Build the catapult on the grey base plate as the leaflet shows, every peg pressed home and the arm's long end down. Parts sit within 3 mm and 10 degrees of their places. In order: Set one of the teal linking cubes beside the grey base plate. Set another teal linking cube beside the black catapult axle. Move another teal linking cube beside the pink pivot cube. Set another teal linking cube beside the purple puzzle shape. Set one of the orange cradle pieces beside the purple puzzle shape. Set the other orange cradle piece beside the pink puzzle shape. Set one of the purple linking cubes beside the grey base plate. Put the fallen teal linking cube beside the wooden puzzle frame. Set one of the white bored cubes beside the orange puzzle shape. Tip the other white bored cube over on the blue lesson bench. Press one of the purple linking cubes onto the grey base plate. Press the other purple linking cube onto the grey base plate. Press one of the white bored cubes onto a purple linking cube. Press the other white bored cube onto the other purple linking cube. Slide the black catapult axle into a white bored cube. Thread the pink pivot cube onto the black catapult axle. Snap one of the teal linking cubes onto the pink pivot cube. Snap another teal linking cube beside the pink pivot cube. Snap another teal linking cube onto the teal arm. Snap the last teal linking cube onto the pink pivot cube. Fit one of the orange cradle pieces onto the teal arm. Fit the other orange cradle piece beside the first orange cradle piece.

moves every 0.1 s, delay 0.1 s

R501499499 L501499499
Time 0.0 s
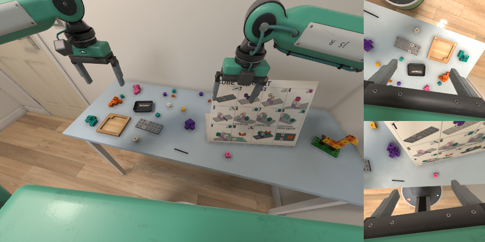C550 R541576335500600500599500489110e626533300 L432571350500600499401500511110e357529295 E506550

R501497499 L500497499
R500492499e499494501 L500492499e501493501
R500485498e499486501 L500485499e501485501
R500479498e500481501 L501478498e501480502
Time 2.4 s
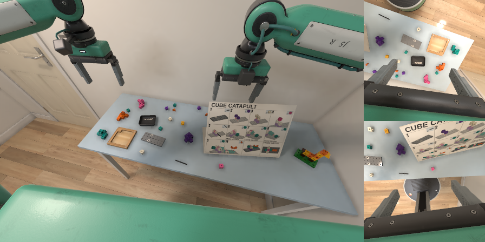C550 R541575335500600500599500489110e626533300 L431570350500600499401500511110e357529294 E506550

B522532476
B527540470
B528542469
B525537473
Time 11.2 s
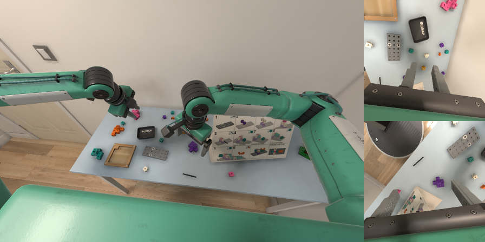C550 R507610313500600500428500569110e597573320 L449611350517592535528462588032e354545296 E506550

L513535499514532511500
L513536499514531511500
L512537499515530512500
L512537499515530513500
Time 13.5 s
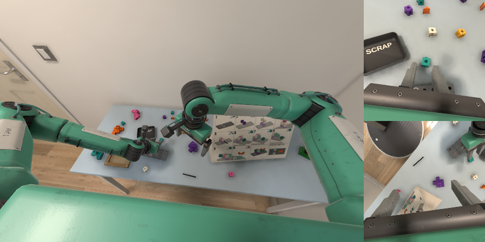C550 R507610312500600500428500569110e597574320 L465668349531571564590500457032e370578313 E506550

L508516509
L508517511499500499500
L507513510
L504506506
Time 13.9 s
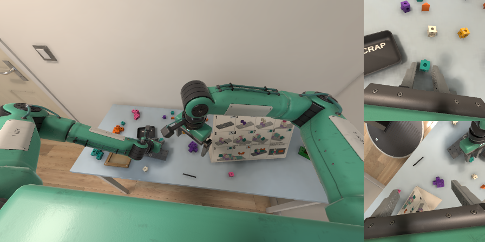C550 R507610312500600500428500569110e597574320 L467674353532571563590498457032e373581315 E506550

hold
hold
hold
hold
L501499499500500500468
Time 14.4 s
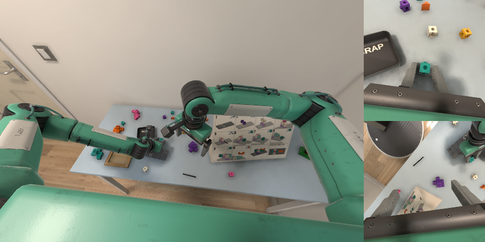C550 R507610312500600500428500569110e597574320 L468675354532571563590498457032e375582316 E506550

hold
hold
L500499499
L500497499
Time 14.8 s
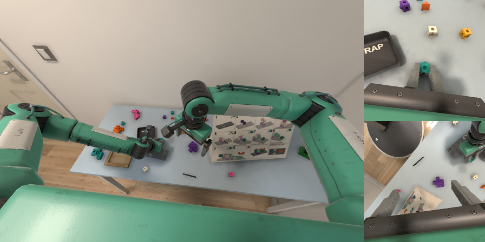C550 R507610312500600500428500569110e597574320 L468675354532571563590498457019e375582316 E506550

L500487499
L500477498499499499500
L499472496493494492500
L497473493486488484500
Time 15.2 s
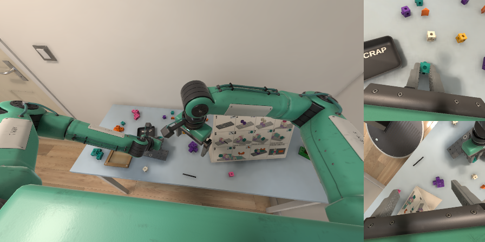C550 R507610312500600500428500569110e597574320 L468669354532571562591495458019e373579315 E506550

L495478490481484480500
L494484490479483479500
R501499499 L494488490477482479500
L495491489476482480500
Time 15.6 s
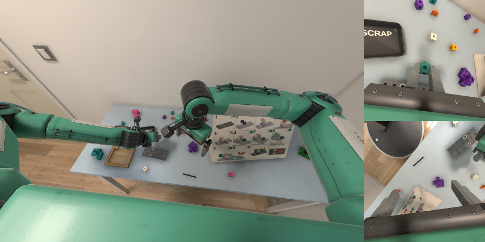C550 R507610312500600500428500569110e597574320 L465660350541577549591460488019e364573308 E506550

L495494489476482481500e490488490
L495496489475481483500
L494497489474481484500
L494498489474481485500
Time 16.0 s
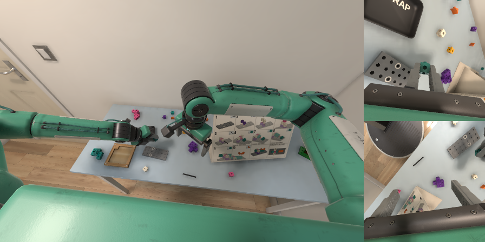C550 R507610313500600500428500569110e598573320 L463658346551580532573440532019e358568302 E506550

L495500489473481486500
L495502489473482488500e497495497
L495503489472482489500e497504495
L495505488472482490500
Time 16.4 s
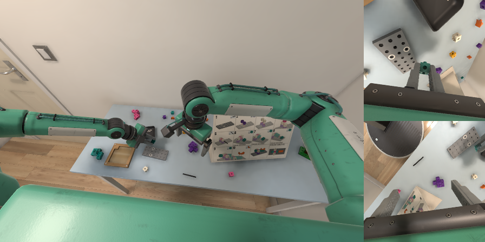C550 R507610313500600500428500569110e597573320 L460658342560579516547450573019e356564300 E506550

L496506489473483491500
L496507489474485493500
L496509491476487494500
L497511493480489495500
